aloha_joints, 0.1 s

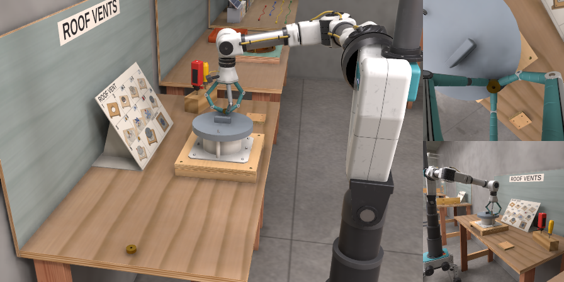R joints 61 82 -71 92 86 -80 78, 461 -624 129, -1 1 -100, 37 -93 -1, 21, tips 0 -17 165, 15 9 166, -14 9 166. Torso joints 474. Base. Camera 134 1033 850, 20 -88 -43, -97 -23 0
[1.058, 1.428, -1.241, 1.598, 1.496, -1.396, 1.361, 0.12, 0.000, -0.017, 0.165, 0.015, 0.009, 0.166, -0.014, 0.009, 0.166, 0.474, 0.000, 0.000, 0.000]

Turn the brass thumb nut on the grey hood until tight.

[1.068, 1.431, -1.251, 1.602, 1.498, -1.393, 1.991, 0.03, 0.000, -0.006, 0.159, -0.001, 0.000, 0.157, 0.001, -0.001, 0.157, 0.474, 0.000, 0.000, 0.000]
